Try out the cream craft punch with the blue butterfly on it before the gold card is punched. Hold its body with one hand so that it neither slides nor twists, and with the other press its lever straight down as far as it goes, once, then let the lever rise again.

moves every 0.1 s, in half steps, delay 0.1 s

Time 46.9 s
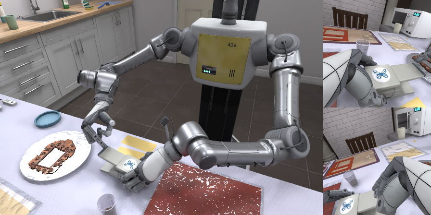C535 R447622369544567440420500440000t522547587i518554635m507547580r489543571e425619494 L468639356437568536549500587061t512488634i525411636m506411635r489410632e597627371

Lt500475496
R501488503i500499500 Lt500487499i500507500m500504500r500502500
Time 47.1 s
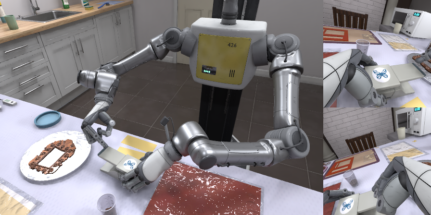C535 R447622369544567440420500440000t522547587i518552635m507547580r489543571e425619494 L468639356437568536549500587061t512488634i525411636m506411635r489410632e597627371

R500468504 Lt500501500i500501500m500501500r500501500
R497448510e491478492 Li500499500m500499500r500499500
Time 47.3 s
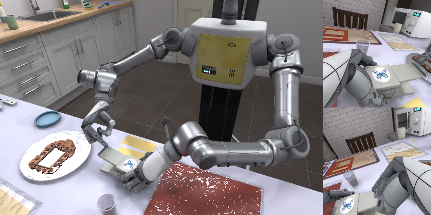C535 R447620369544567440420500440000t522547587i519552634m507547580r489543571e424617494 L468639356437568536549500587061t512488634i525411636m506410636r489410632e597627371

R489432519e488470497 L502498501
R479426532 Lt500499500i500499500m500499500r500498500
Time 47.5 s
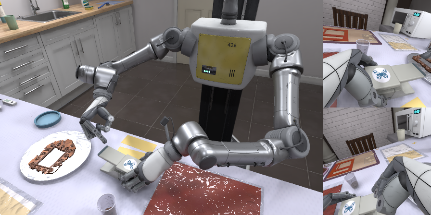C535 R446614370544567440420500440000t522547587i519550634m507547580r489543571e422614494 L468639356437568536549500587064t512490634i525410636m506409636r489410632e597627371

R473426542 Lt500501500i500499500m500499500r500498500
R470434547 L505490499t499504500i500495500m500495500r500495500
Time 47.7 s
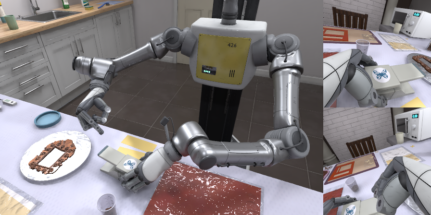C535 R442604375544567440419500441000t522547587i519550634m507547580r489543571e420609497 L468639356437568536549500587065t512490634i525409636m506409636r489408632e597627371

R470446547 L512476495t499508500i500492500m500492500r500492500
R474460540 L523456488t498510500i500490500m500490500r500490500
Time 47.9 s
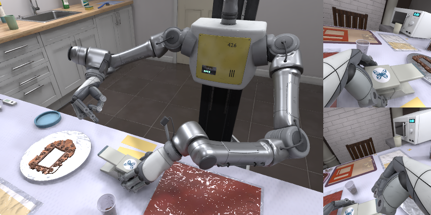C535 R438599381544567440420500441000t522547587i519550634m507547580r489543571e419604502 L469637355437568536549500587073t511494634i525405636m507405636r489404632e598625370

R480470530 L535438484t498510500i500490500m500489500r500489500
R489482519 L545428478t499509499i499492500m500489499r500489500e525470478
